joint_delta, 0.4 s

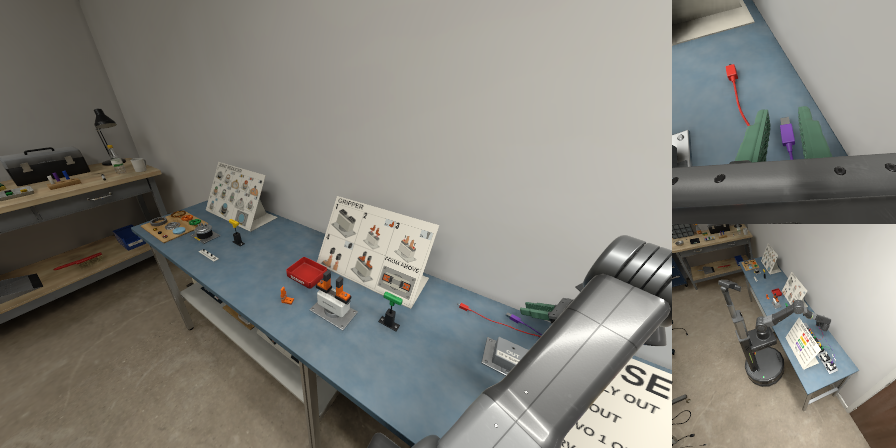R joints 25 64 52 60 82 65, 695 -119 69, 28 81 -51, 95 -33 0, 28. Torso joints 468. Base. Camera -94 51 685, 71 50 -50, 58 -82 0

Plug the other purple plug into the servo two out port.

R492534512518456472500 B500500500
